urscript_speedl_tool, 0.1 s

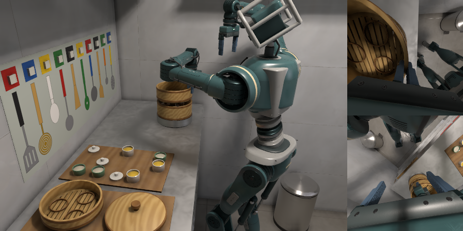R 271 261 1358, 0 100 0, -68 0 -73, 110. L 99 502 1443, 1 100 -2, 91 -2 -41, 8. Base. Camera 711, 0 41 91, 100 -1 0

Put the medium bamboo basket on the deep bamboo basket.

speedl(in_tool([0.000, 0.000, 0.000, 0.00, 0.00, 0.00]), a=5) # right
rq_move(0) # right
speedl(in_tool([0.013, -0.001, -0.001, 0.00, 0.00, 0.00]), a=5) # left
rq_move(255) # left
set_base([0.000, 0.000, 0.00])
